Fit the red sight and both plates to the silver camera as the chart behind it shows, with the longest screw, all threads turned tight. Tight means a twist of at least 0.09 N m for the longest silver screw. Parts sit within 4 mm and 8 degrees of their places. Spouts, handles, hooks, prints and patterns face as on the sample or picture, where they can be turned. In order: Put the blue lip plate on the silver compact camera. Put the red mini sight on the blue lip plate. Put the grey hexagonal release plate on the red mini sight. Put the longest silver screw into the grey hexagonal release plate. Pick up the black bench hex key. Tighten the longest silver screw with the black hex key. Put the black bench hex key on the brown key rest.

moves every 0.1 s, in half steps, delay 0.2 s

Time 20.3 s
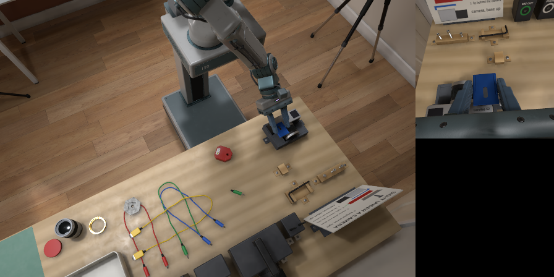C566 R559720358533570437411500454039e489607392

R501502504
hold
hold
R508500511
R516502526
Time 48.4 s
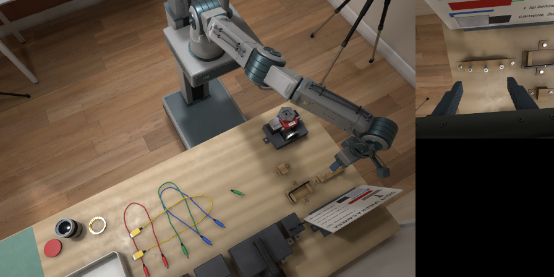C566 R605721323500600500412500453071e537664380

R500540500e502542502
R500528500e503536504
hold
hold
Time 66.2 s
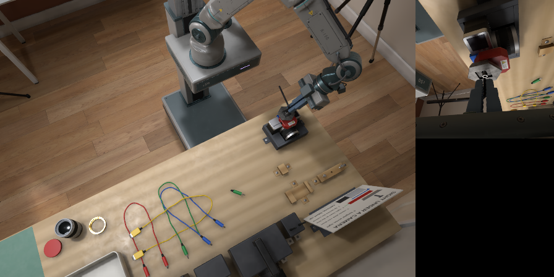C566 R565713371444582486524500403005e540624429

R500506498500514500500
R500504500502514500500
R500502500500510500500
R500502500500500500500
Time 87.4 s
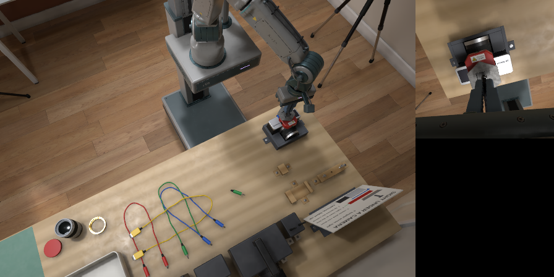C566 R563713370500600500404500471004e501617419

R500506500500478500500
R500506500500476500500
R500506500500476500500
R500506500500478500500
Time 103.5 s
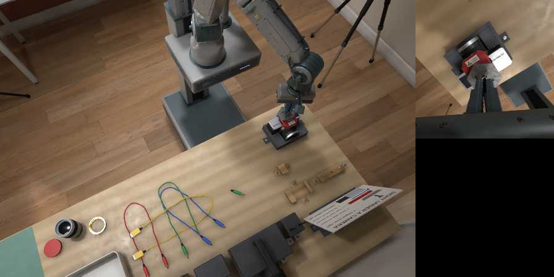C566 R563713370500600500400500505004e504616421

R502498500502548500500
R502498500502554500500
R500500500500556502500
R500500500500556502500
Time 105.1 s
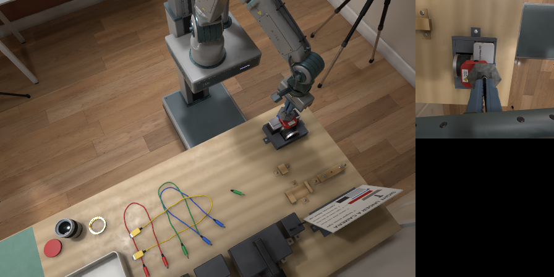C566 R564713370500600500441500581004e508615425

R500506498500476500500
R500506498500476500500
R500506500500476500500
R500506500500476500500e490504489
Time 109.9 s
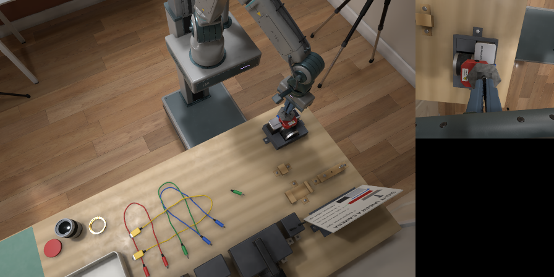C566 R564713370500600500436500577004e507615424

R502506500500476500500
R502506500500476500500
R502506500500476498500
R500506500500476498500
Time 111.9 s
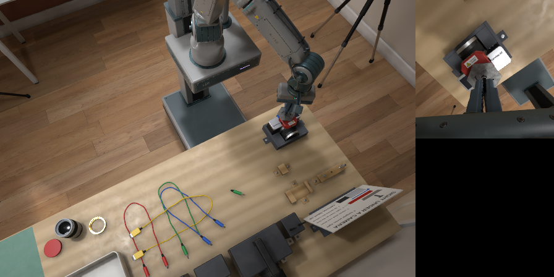C566 R563713370499600500400499509004e504616421

R502508500500490500500
hold
hold
R502506500
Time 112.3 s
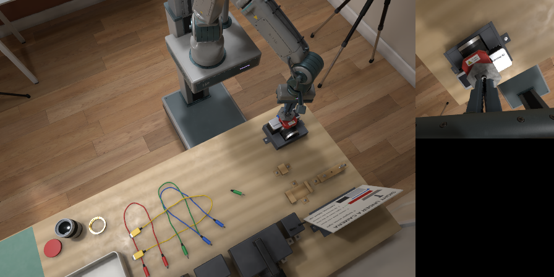C566 R563713370500600500400500499004e503616421

R502502500502502500500
R502500500502516500500
R500498500500532500500
R500498500500546500500
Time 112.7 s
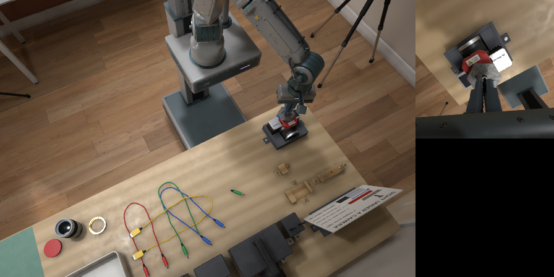C566 R564713370499600500400499501004e503616421

R500500500500552500500
R500500498500554500500
R500500500500554500500
R500500500500554500500
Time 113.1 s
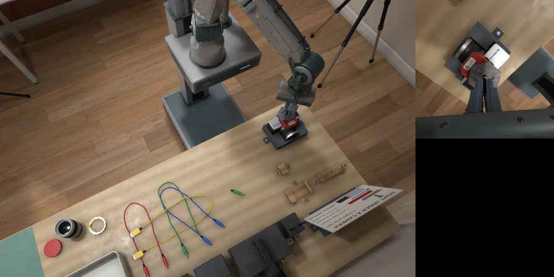C566 R564713370500600500406500533004e505616422

R500500500502554500500
R500500500502554500500
R500500500500552500500
R500502500500548500500
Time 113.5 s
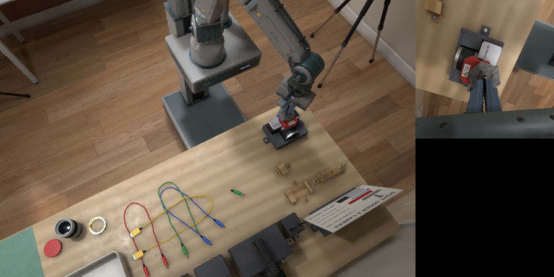C566 R564713370500600500429500570004e507615424

R500502500500538500500
R500504500
R500506500500498502500
R500506500500484500500
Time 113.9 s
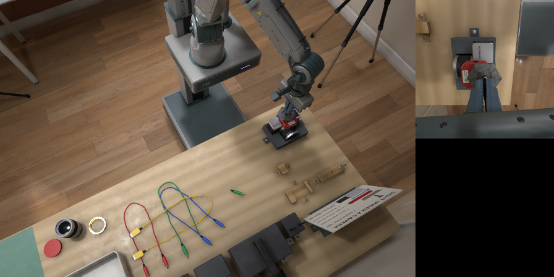C566 R564713370500600500449500586004e508615425

R500506500502478500500
R500506500502478500500
R500506500500476500500
R500506500500476500500
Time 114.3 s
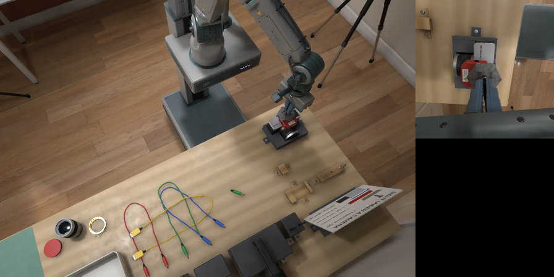C566 R564713370500600500441500581004e507615424

R500506500500476500500
R500506500500476500500
R500506498500476500500
R500506498500476500500
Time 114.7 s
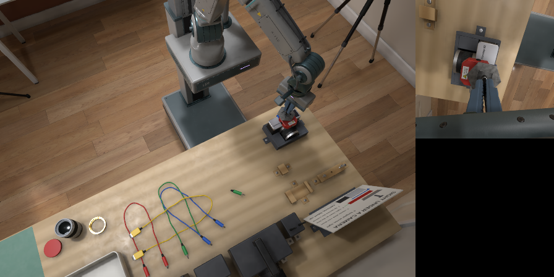C566 R564713370500600500429500570004e507615424

R500506498500476500500
R500506500500476498500
R500506500500478498500
R500506500500478500500
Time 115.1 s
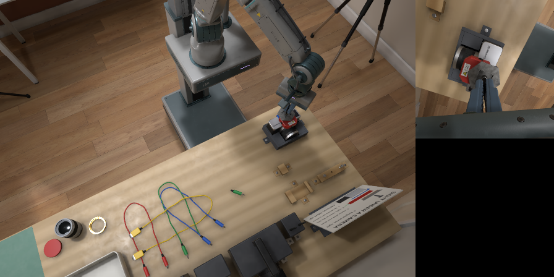C566 R564713370500600500419500558004e506615423

R500506500500476500500
R502506498500476500500
R502506498500476500500
R502506500500476500500
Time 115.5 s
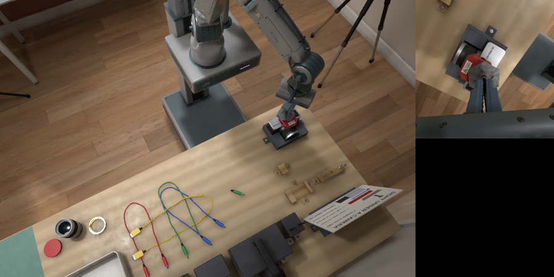C566 R563713370500600500411500545004e506615423

R500506500500476498500
R500506500500476498500
R500506500500476500500
R500506500500476500500
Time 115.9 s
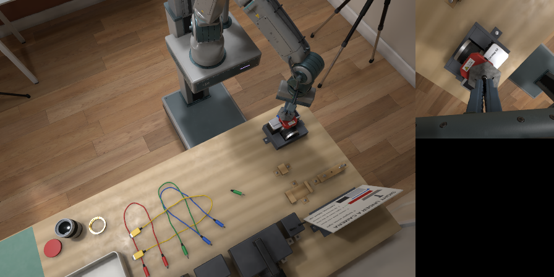C566 R564713370500600500405500531004e505616422

R500506500500476500500
R500506500500478500500
R500506500500478500500
R500506500500476500500
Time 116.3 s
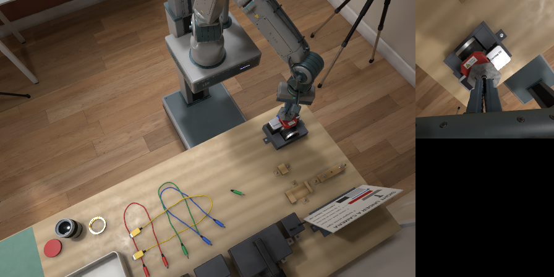C566 R563713370500600500401500515004e504616422

R502506500500478500500
R502508500502484500500
R502508500502490500500
hold
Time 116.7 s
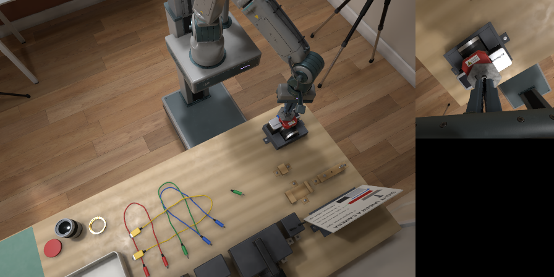C566 R564713370499600499400500501004e504616421

hold
R500506500
R500502500500502500500
R500500500500516500500
R500498500500532500500
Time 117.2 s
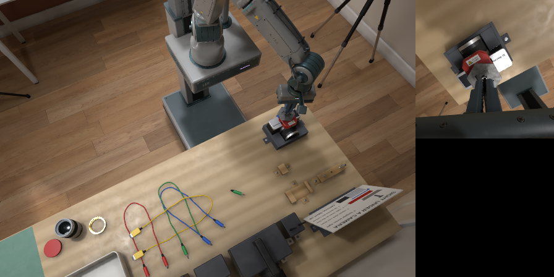C566 R564713370500600500400500499004e504616421

R500498500500546500500
R500500500500552500500
R500500500502554500500
R500500498502554500500
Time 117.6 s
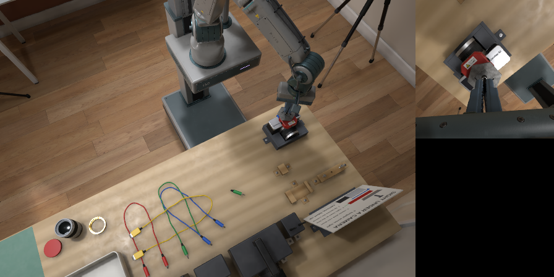C566 R564713370500600500403500524004e504616422

R500498498500554500500
R500500500500554500500
R500500502500554500500
R500502500500552500500
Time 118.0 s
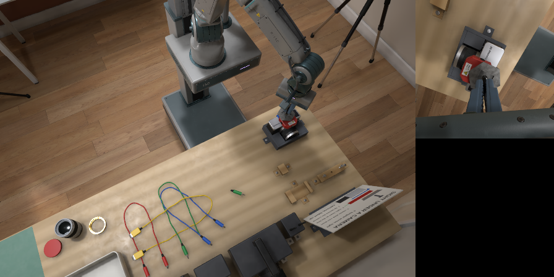C566 R564713370500600500419500559004e506615423

R500502500502546500500
R500502498502538500500
R500504498
R500504500500498500500
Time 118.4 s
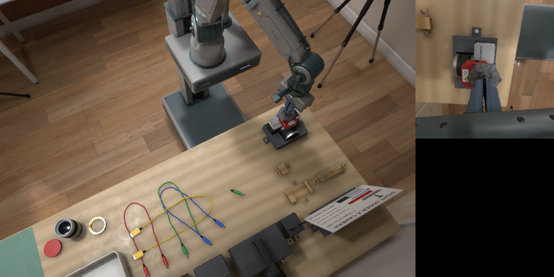C566 R564713370500600500445500583004e507615425

R500506500500484500500
R500506500500478500500
R500506500500478500500
R500506500500476500500
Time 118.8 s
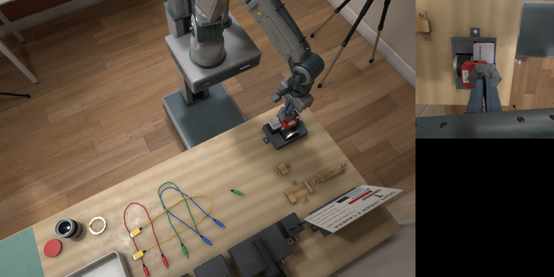C566 R564713370500600500444500583004e508615424

R500506500500476500500
R500506500500476500500
R500506500500476500500
R500506500500476500500
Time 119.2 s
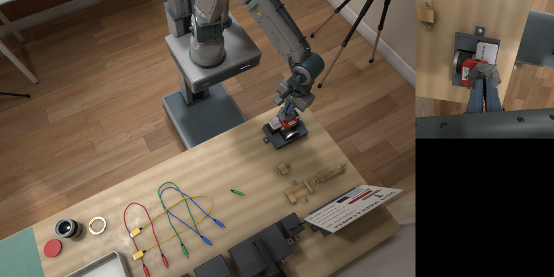C566 R564713370500600500432500573004e507615424

R500506500500476500500
R500506500500476500500
R500506500500476500500
R500506500500478500500
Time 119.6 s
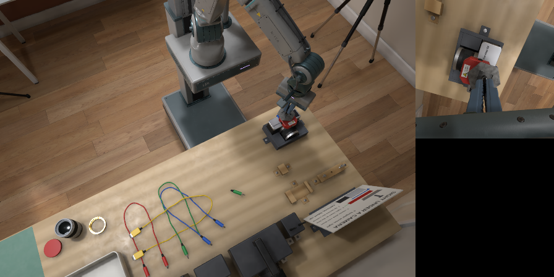C566 R563713370500600500421500561004e507615423

R502506500500478498500
R502506498500476498500
R502506498500476500500
R502506500500476500500
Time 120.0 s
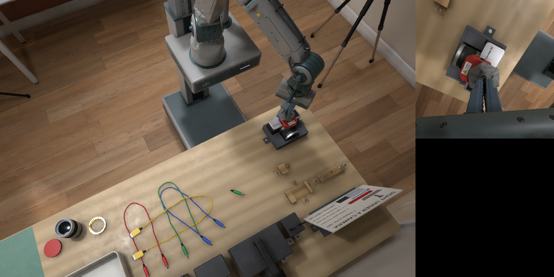C566 R563713370500600500413500549004e506615423

R500506500500476500500
R500506500500476498500
R500506500500476500500
R500506500500476500500
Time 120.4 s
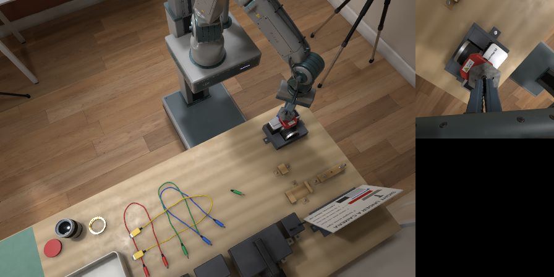C566 R564713370500600500406500534004e505616422

R500506500500476500500
R502506500500476498500
R502506500500476500500
R502506500500476500500e492504487
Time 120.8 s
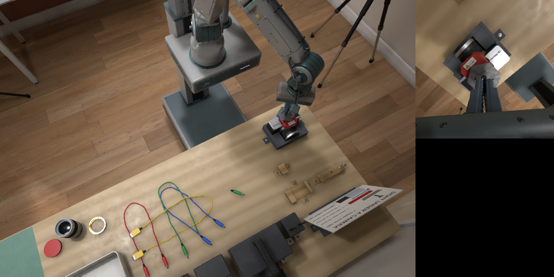C566 R563713370500600500402500519004e505616422

R500506500500478500500
R500506500500478498500
R500508500502484500500
R500508500502490500500
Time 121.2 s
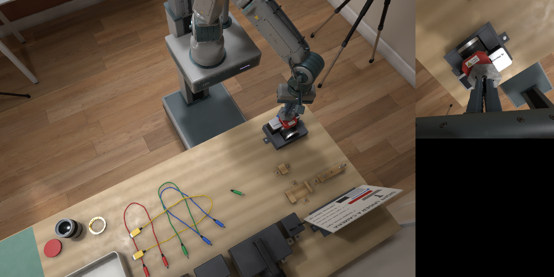C566 R564713370500600500400500504004e503616420

hold
hold
R500506500
R500502500500504500500
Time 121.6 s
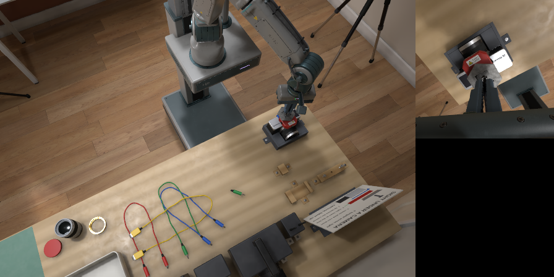C566 R564713370500600500400500498004e503616420

R500500500500518500500
R500498500500532500500
R500498502500544500500
R500500502500550502500
R500500500502554502500
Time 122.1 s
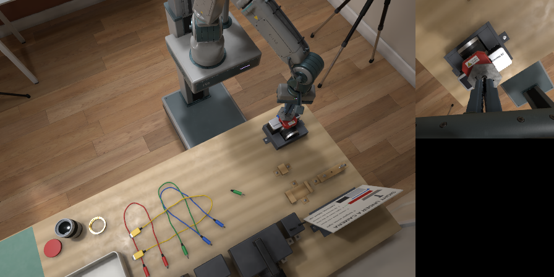C566 R564713370500600500401500511004e503616421

R500500500502554500500
R498500500500554500500
R498500502500554500500
R502500500500554500500
